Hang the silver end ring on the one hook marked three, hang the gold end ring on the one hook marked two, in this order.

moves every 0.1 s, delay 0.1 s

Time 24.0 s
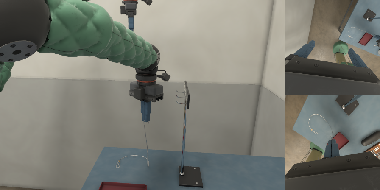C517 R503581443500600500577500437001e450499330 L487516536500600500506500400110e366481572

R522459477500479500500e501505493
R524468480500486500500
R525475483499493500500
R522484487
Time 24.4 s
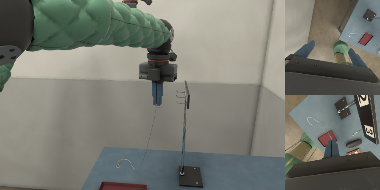C517 R515563433500600500592500462001e449500324 L487516536500600500506500400110e366481572

R519488490
R513492492
R508495495
R503497497
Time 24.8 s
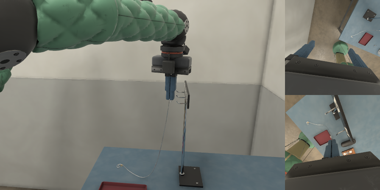C517 R522559429500600500593500463001e450501324 L487516536500600500506500400110e366481572

hold
hold
hold
hold
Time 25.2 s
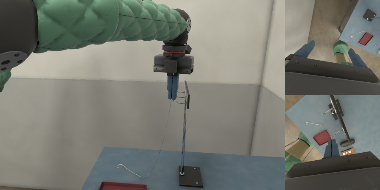C517 R523559429500600499593500463001e450501324 L487516536500600500506500400110e366481572

hold
hold
hold
hold
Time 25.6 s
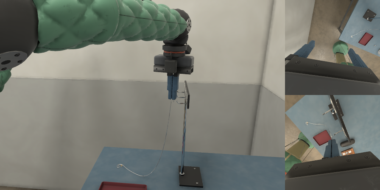C517 R523559429500600499593500463001e450501324 L487516536500600500506500400110e366481572

hold
hold
hold
hold
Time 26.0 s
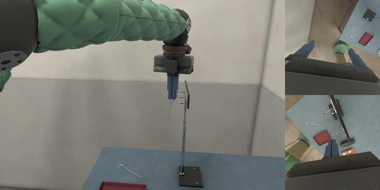C517 R523559429500600499593500463001e450501324 L487516536500600500506500400110e366481572

hold
hold
hold
hold
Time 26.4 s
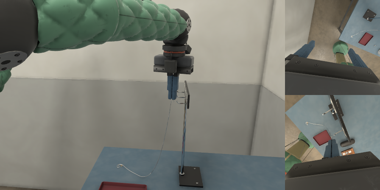C517 R523559429500600499593500463001e450501324 L487516536500600500506500400110e366481572

hold
hold
hold
hold
